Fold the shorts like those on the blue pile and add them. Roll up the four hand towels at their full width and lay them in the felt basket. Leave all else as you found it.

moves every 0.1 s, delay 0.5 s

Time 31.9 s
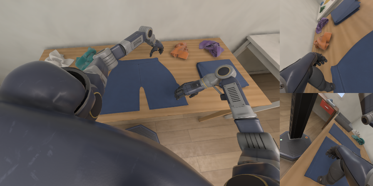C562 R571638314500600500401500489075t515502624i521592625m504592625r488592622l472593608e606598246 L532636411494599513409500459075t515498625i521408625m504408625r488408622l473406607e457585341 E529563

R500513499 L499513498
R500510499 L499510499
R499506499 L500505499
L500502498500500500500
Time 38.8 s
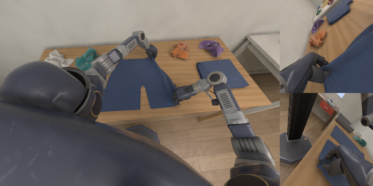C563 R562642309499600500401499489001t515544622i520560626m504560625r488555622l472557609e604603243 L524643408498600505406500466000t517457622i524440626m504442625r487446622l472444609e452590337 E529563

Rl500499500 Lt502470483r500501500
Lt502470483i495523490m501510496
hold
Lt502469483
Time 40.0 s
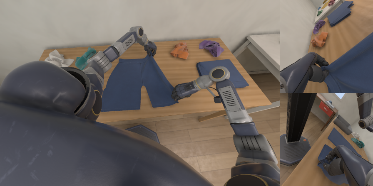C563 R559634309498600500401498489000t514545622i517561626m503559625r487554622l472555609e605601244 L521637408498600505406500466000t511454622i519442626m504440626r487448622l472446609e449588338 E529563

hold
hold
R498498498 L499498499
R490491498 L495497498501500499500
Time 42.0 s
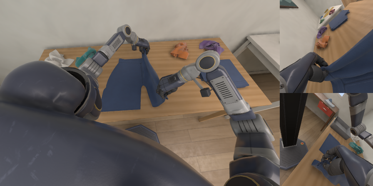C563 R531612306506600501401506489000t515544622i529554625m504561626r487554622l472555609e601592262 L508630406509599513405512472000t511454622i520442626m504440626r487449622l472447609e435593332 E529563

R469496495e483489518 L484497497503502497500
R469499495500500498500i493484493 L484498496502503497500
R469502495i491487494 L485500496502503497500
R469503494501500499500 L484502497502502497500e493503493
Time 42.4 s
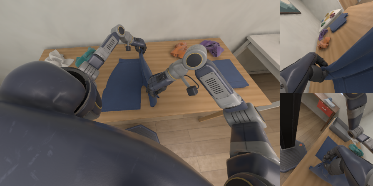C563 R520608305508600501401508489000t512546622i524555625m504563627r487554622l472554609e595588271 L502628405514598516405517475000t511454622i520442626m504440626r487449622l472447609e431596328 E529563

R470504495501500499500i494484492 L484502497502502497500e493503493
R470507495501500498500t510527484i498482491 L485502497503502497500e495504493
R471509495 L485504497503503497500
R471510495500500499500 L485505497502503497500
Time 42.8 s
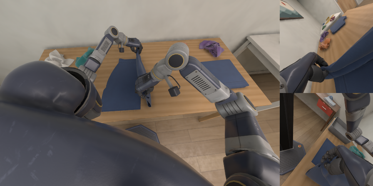C563 R505606303512599501401512489000t512547622i528552624m504563626r487554622l472554609e587584280 L495627405520596520405523480000t511454622i520442626m504440626r487449622l472447609e427598324 E529563

R472512495500500498500 L486505497502502497500
R473514495501500498500t514528485i503482492 L486506497502502497500
R474516495 L487507497502503496500
R475517495501500499500 L488507497502503496500
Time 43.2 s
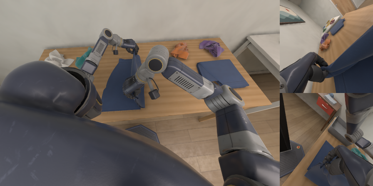C563 R491609302515599502402515489000t507547621i519555625m503563627r487554622l472554609e577582286 L488629404525594522406529484000t511454622i520442626m504440626r487449622l472447609e424600320 E529563

R476517496 L488508497502502497500
R478519496501500499500e480501502 L488509497502502497500
R480521496500500498500 L490509497502503497500
R481521496500500498500 L491510497503503497500
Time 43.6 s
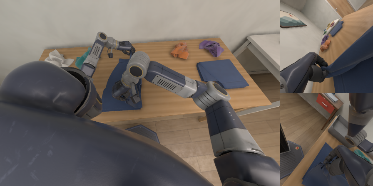C563 R479614300518598502402518489000t505547621i517554625m503563627r487554623l472554609e566582289 L482632403530592524406534489000t511454622i520442626m504440626r487449622l472447609e424602317 E529563

R482521496501500499500 L491510498503502497500
R486519496501500499500 L492509498502502497500
R490516497 L495508498501502498500
R492516498500500499500 L496507498501502498500
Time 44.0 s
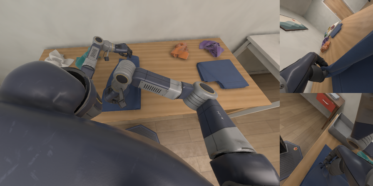C563 R468623299520598502403520489000t505547621i517555625m503563627r487554623l472554609e557583290 L476635402536590526408539493000t511454622i520442626m504440626r487449622l472447609e424604316 E529563

R492515498 L496506498501501498500
R495508498 L498504498501501499500
R499502498501500500500
hold
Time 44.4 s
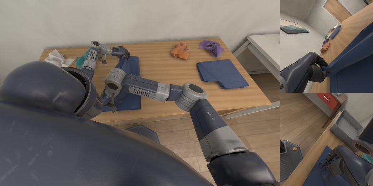C563 R460632298523597502403523489000t505547621i517555625m504563627r487554623l472554609e549585289 L472640402542587527410544498000t511454621i520442626m504440626r487449622l472447609e425605315 E529563

hold
hold
hold
R500498498
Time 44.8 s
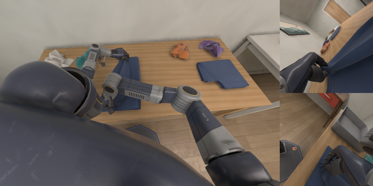C563 R457638298524597502404524489000t505547621i517555625m504563627r487554623l472554609e545587288 L471643402544585527411546501000t511454622i520442626m504440626r487449622l472447609e425605316 E529563

R500498497
hold
hold
hold
Le495494502
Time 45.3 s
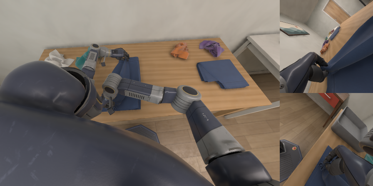C563 R457638298524597503404525490000t505547621i517555625m504563627r487554623l472554609e545587288 L471643402544585527411546501000t511454622i520442626m504440626r487449622l472447609e425605316 E529563

Le489489503
Le487487503
L500498499e487486504
Le488485505
Le489484505
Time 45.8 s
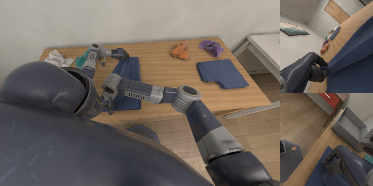C563 R457638298524597503404525490000t505547621i517555625m504563627r487554623l472554609e545587288 L471643402544585527411546501000t511454622i520442626m504440626r487449622l472447609e425605316 E529563

L500499499e490484506
Le491484506
Le492483507
Le494482507
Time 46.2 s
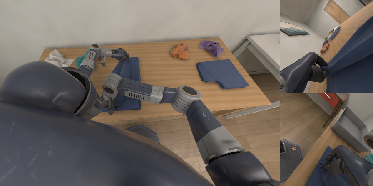C563 R457638298524597503404525490000t505547621i517555625m504563627r487554623l472554609e545587288 L471643402544586527411546501000t511454622i520442626m504440626r487449622l472447609e420600316 E529563

Le495483508
Le496483508
hold
hold
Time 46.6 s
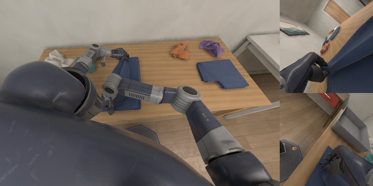C563 R457638298524597503404525490000t505547621i517555625m504563627r487554623l472554609e545587288 L471643402544586527411546501000t511454622i520442626m504440626r487449622l472447609e415593318 E529563

hold
hold
R501505498500500501500 L501502499499500502500
R502510497500500503500 L502504499498500503500
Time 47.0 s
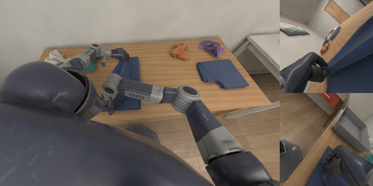C563 R457638298524597503404525490000t505547621i517555625m504563627r487554623l472554609e545587288 L471643402544586527411546501000t511454622i520442626m504440626r487449622l472447609e412585321 E529563

R502512497500500503500 L502505499498499504500
R502511498500500503500e506506497 L502505499498499505500e504501502
R503512498500500503500e507506497 L502505499498500505500e505503502
R502511498500500503500 L502505499498500504500e505502503
R501507498500500502500
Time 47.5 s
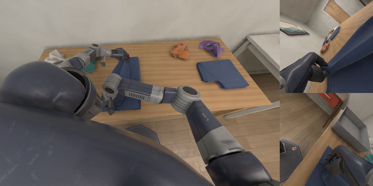C563 R457638298524597503403524490000t505547621i517555625m504563627r487554623l472554609e546588288 L471644402543586527411545501000t511454622i520442626m504440626r487449622l472447609e412584322 E529563

hold
hold
hold
hold
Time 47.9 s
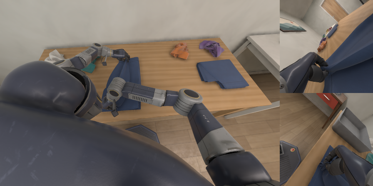C563 R458644297519598502402519489000t505547621i517555625m504563627r487554623l472554609e549591286 L471647402537590524408539498000t511454622i520442626m504440626r487449622l472447609e413585322 E529563

hold
L502499499
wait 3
R499500498500500501500t513525487i502484492 L499499498500499503500t508475486i500520491m501512494
R497501498499500502500t511510496i502492497m501490496r501502499l500504500 L497499498500499505500t506489495i501512496m501507497r500496500l500496500
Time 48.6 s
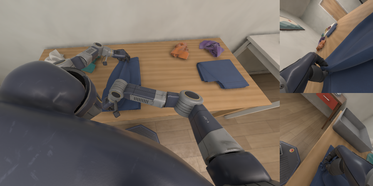C563 R458646297517598502402518489000t505547621i517555625m503563627r487554623l472554609e550593285 L471647402536591523407537498000t511454622i520442626m504440626r487449622l472447609e413585323 E529563

R496501498499500503500t510491503i503504500m501497498r501507499l501508500 L496498498500499505500t504508502i501499499m500500499r500489500l500493500e498498499
R496500498500500503500t510487504i503505501l500507500 L496498498499499504500t504512503r500492499
R497500499t510479504i502513501m500504498r500510500l500510500 L497498498499499504500t504520502i500490499m500493498r501491499l499489500
R497500499500500502500t506486502i502507501m500501499r500503500l500504500 L497499498500499504500t503513502i500495500m500497500r500497500l501495500
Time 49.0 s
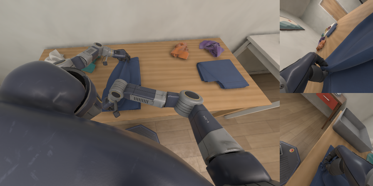C563 R458646297517598502402517489000t505547621i517555625m503563627r487554623l472554609e550593285 L472647402535591523407537498000t511454622i520442626m504440626r487449622l472447609e414585323 E529563

R497500498500500502500t501487500i501511500m500508500r500509500l500510500 L497499498500499504500t501513500i500490500m500491500r500490500l501490500
R497500498500500502500t499498500i500502500m500502501r500503500l500503500 L497499498500499504500t500503500i500497500m500497500r500495500l501495500
R497500498500500502500t498494500i499507500m500509501r500509500l500509500 L497498498500500504500t499506500i500492500m500492500r500490500l500490500
R497500499500500502500t499499500i500502500m500504500r500503500l500503500 L497498498499500504500t499501500i500497500m500497500r500497500l500496500
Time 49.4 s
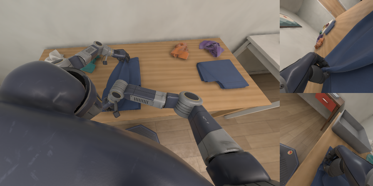C563 R456646297514599501401514489007t514537624i520559625m504561625r488561621l472561609e550594285 L470647402528593523405530496008t514463624i521441625m504440625r487440621l472440609e412583322 E529563

R497500499500500502500t499493500i500508500m500509500r500509500l500509500 L497499498499499504500t499507500i500492500m500492500r500492500l500491500
R497500499500500502500t500499500i500501500m500502500r500502500l500502500 L498499498500499504500t500502500i500497500m500497500r500497500l500497500
R497500498500500502500t500491500i500508500m500508500r500509500l501507500 L498498498500499504500t500508500i500492500m500492500r500491500l500492500
R497500498500500502500t500498500i500502500m500502500r500502500l500502500 L497498498500499504500t500503500i500498500m500497500r500497500l500498500
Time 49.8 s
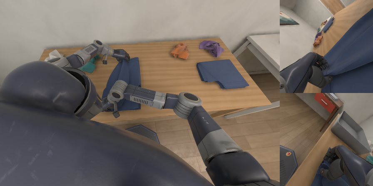C563 R454647296511599501401511489028t516524625i521568626m504567626r488568622l472570609e549595284 L468648402522595523403524494029t516476624i521432625m504432625r488432621l473431609e410581322 E529563

R497500498500500502500t500490500i500510500m500509500r500509500l501507500 L496499498500499504500t500509500i500492500m500491500r500492500l500492500
R497500498500500502500t500498500i500502500m500501500r500501500l500502500 L497499498500499504500t500503500i500498500m500498500r500498500l500498500
R496500498500500503500t500491500i500509500m500509500r500509500l500510500 L497499499499499504500t500509500i500491500m500492500r500491500l500492500
R496500499t500498500i500502500m500502500r500502500l500503500 L497499499499499504500t500503500i500497500m500498500r500498500l500498500
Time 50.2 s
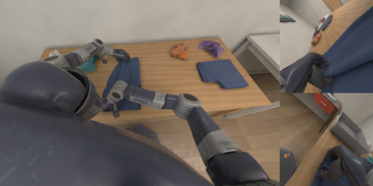C563 R453647296508600501401508489039t515520625i521574626m504574626r488575622l472576609e549596284 L466647401516596522402518493041t515481625i521425625m504425625r487425621l472423610e410579322 E529563

R497501499500500502500t500490500i500509500m500510500r500510500l500508499 L498499498500500504500t500509500i500491500m500491500r500491500l500492498
R497500498500500502500t500496500i500503500m500503500r500503500l500502499 L498499498500500503500t500503500i500497500m500497500r500497500l501498499
R497500498500500502500t500490499i500509499m500509499r500509500l500507497 L497498498500499503500t500509500i500491500m500491500r500491500l500490497
R497500498500500502500l500507497 L497498498500499504500l500493498
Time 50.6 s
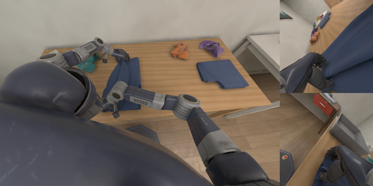C563 R451647296505600501401505489053t515513625i521581626m504581626r488581622l473582609e549597283 L464647401510597522401512492054t515488625i521419625m504419625r487418622l472416610e409576322 E529563

Rl500505499 Ll499493498
Rt500498500i500502500m500502500l500501500 L500499499l499496498
Rl500501500
hold
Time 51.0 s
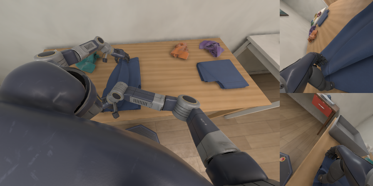C563 R449647296502600500401502489068t515505625i521588626m504588626r488589622l472589609e549598282 L463647401505598521401507491068t515495625i521412625m504412625r487411622l473412610e408574323 E529563

R499500499500500501500t500502500i500499500m500499500r500499500l500501500 L500499498499500501500t500498500i500501500m501501500r500501500l499498500e502496503
R495499498499500505500 L498500499497499506500t501496500i500503500l499498499e506489509
R492498497499500509500t500501500r500497500l500497501 L496500500496498510500t500498500m500503500r500503500l500499500
R492497498499500511500t500506500i500496500m500498500r500493500l500495502 L495498500497498511500t500497500i500503500m500502500r500507500l500504502
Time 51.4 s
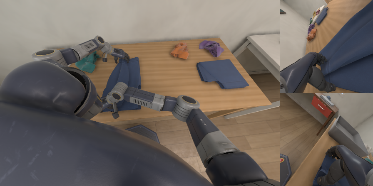C563 R448648296500600500401500489080t515499624i521594625m504594625r487594622l473594608e549598282 L462647401501598521401504490080t515501625i521406625m503406625r487405622l473406608e408572323 E529563

R492497498499500511500t500503500m500497500r500498500l500498501 L494496498498498510500t500490501i500506501m500504500r500507500l500506502
R491498498499500509500t500507500i500496500m500498500r500495500l500496501 L494496497499498507500t500499500i500502500m500501500r500504500l500505502
R490499498500500506500t500502500m500497500r500500499l500499500 L493497497500499505500t500493500i500505500m500503500r500503500l500503500
R489500497t500504500i500497500m500499500r500495500l500496500 L492499498t500503499i500499500m500501500r500501500l500499499
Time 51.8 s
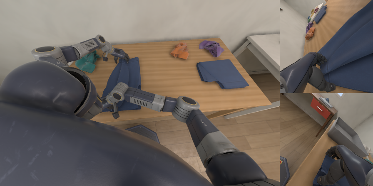C563 R447648296495600499401495489078t515501624i521593625m504593625r487594622l473594607e549599281 L461648401496598518401498489076t515498625i521408625m504407625r487406622l472406607e409570325 E529563

R489500497500500501500t500501500m500496500r500499500l500501500 L492500498t500494500i500503500m500503500r500503500l500501499
R490500498t500505500i500497500m500499500r500496500l500497500 L492500498t500502500i500501500m500503500r500499500l500497500
R490500498t500502500m500497500r500499500l500500501 L492499498t500496500i500503500m500502500r500503500l500502500e498498498
R489500497t500504500i500497500m500499500r500496500l500495500 L493499498t500501500i500501500m500503500r500499500l500499500
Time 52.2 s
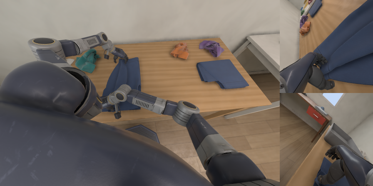C563 R442647295481598498402481489070t515505624i521589625m504591625r488589622l473589609e550604278 L458647401483597515402485486068t515493625i521412626m504410625r487413622l473413610e411563328 E529563

R489500497t500508500i500495500m500497500r500496500l500496500 L493500498t500496500i500502500m500501500r500504500l500504500
R490500498t500502500i500499500m500499500r500497500l500497499 L492500497t500500499m500503500r500501500l499500500
R490500498t500506500i500497500m500498500r500497500l500498499 L491500497t500495500i500503500m500502500r500504500l500504500
R490500497t500498500i500499500m500496500r500501500l500502500 L492500497t501486498i500508499m500505499r500503500l500503500
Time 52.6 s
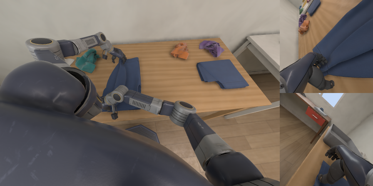C563 R438647295479598498403479489065t515507624i521587625m504588625r488586622l473589609e547603278 L455647400481597515402483487063t515491625i521414626m504412625r487415622l473413609e410563327 E529563

R489500497t500499500i500498500r499500500l500500501 L492500498t500499500i500500499m500501500
R490501498t500501500i500498500m500499500r500501500l500501500 L492499498t500495500i500503500m500503500r500504500l500504500
R490500497t500501500i500498500m500497500r500498500l500497500 L492499498t499505501m500504501r500501500l500501500
R489500497t500503500m500499500e489494502 L492500498t500497500m500501500r500503500l500503500
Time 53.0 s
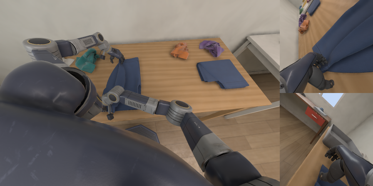C563 R432647294480598498403479489056t515513624i521583625m504586625r488582622l473583609e542602278 L451647400481597515402483486060t515489625i521415626m504414625r487417622l472414609e408562326 E529563

R490500498t500508499i500496500m500497500r500495500l500495500 L493500498t500503500m500503500r500499500l500499500
R494500498t500501500i500499500m499500500 L496499498m500502500
Rt500498500m500498500r500501500l500501500 Li500502500l500498500
hold
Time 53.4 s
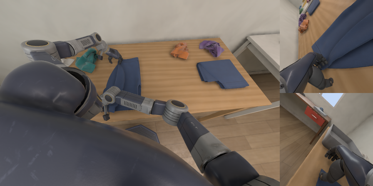C563 R428648294480598498403479489053t515514624i521581625m504583625r487582622l473584609e538601278 L447647399481597515402483487051t515483624i521418625m504417625r487421622l472419609e407563325 E529563

hold
Rr500501500
hold
R501494499t500508500i500492500m500492500r500491500l500492500 L499495499
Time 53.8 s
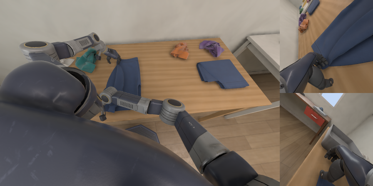C563 R424648293480598498403479489046t515518624i521578625m504581625r487577622l473579609e534599279 L445647399481597515402483486050t515485624i521420625m504420625r487421622l472419609e406564324 E529563

R503485499t500512500i500488500m500488500r500488500l500489500 L498487498
R504478499t500512500i500488500m500488500r500488500l500489500 L497481497e497488499
R504477498t500503500i500499500m500499500r500494500 L497480497
R512481502500501500500t501508498i500496499m500498499r500495500l500494500 L496482497500499500500i500499500
R527488511500502500500t500501500i500497500m500496500r500497500l500497500 L495486496500498498500
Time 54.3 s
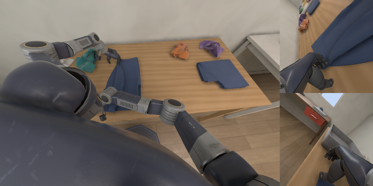C563 R424648293479598498403479489050t515515624i521579625m504579625r487580622l473582609e534599279 L445647399481597515402483487050t515485624i521420625m504421625r487420622l472418609e406564324 E529563

R537493516500502499500t500502500m500495500 L494488496500498497500
R540495517500503499500i500500501m500499501e532503502 L494489496501498497500
R540495516500503499500t501513497i500494498m500498499 L494489496501498498500
R540495516500503499500t500501500i500499500m500499500 L493489495500497498500
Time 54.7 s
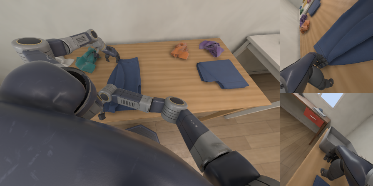C563 R425640293479598498403479489027t515526624i521567625m504568625r487568622l472570609e536597281 L443641399481597516402483487050t515485624i521421625m504421625r487420622l472418609e404559322 E529563

R540495516500502499500t500506499i500495499m500497499 L493489495500497497500
R540494517500502499500t499494502i500503501m500501501 L493489495501498497500e494497492
R540494517499503499500t499497501m500501500 L493489496501498497500e495496493
R540495517499503499500 L493489496501498497500e495497493
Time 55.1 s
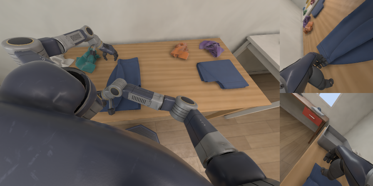C563 R439636300480598499402480493022t515528624i521565625m504565625r487565622l472567609e548598282 L441636398484598515402487484050t515485624i521421625m504421625r487420622l472418609e401558319 E529563

R540495517500503499500 L494489495501498497500
R540495517500503499500t500499500e523498494 L493490495500497498500
R540494517500503499500e522496494 L493489496500497498500
R540494517500502499500e520497494 L493489496501498497500
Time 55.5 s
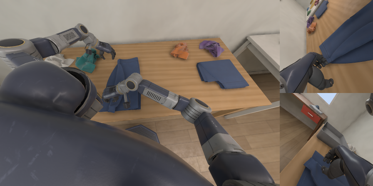C563 R457634307481598500402481497014t516533623i521561625m504564625r487565622l472567609e562600279 L438631396487598516402491480050t515485624i521421625m504421625r487420622l472418609e398556315 E529563

R540494516500502499500e518497494 L493489495501498497500
R540495517500503499500e517497494 L493489495500498497500
R530496513e512497496 L495492496500498498500
R514498505
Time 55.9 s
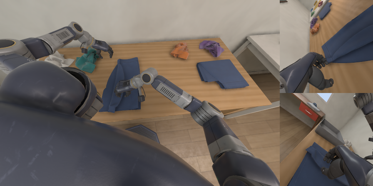C563 R475632315481598500402481502020t515530624i521564625m504565625r487565622l472567609e573601276 L434627395491598516403495476050t515485624i521421625m504421625r487420622l472418609e396554312 E529563

R503499500 L500498499
hold
hold
R489505501500498503500t500491500i500509500m500509500r500509500l500509500
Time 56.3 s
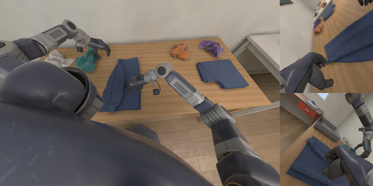C563 R492629323482598501402482506020t515529624i521565625m504565625r487565622l472567609e582600272 L431622393495599516404499473050t515485624i521421625m504421625r487420622l472418609e394553308 E529563

R477511503500496507500t500490500i500510500r500510500l500510500
R472513504500495508500m500508500
R472513504500494508500
R473513504500494508500
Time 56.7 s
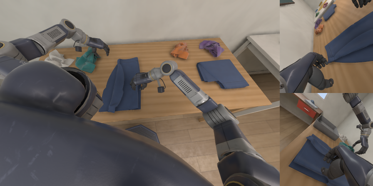C563 R496629325483598501402483506020t515529624i521565625m504565625r487565622l472567609e583599272 L431622393495599516404500472050t515485624i521421625m504421625r487420622l472418609e393553307 E529563

R473513504501495508500
R473513504501495508500
R474513504500495508500
R478516501500497505500
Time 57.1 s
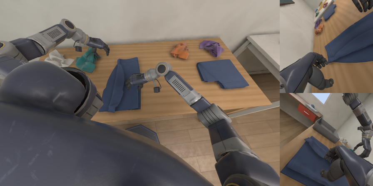C563 R489632326476597500403476502036t515522624i521573625m504572625r487573622l472575610e577602274 L431622393495599516404500472050t515485624i521421625m504421625r487420622l472418609e393553307 E529563

R483519498e484499503
R491513497
L501499498
hold
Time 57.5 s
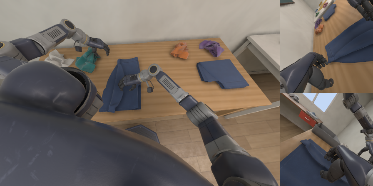C563 R475639329464593497407464493040t515519624i521574625m504574625r487575622l472577609e566603276 L431622393495599516404500472050t515485624i521421625m504421625r487420622l472418609e393553307 E529563

hold
R495499499
R490499498
R488499497
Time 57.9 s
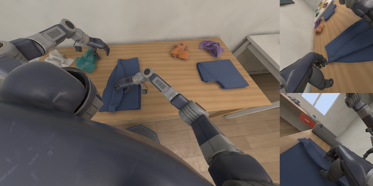C563 R467645329460591495409460490040t515519624i521574625m504574625r487575622l472577609e559603277 L431622393495599516404500472050t515485624i521421625m504421625r487420622l472418609e393553307 E529563

R488499497
R489499497
R489499497
hold
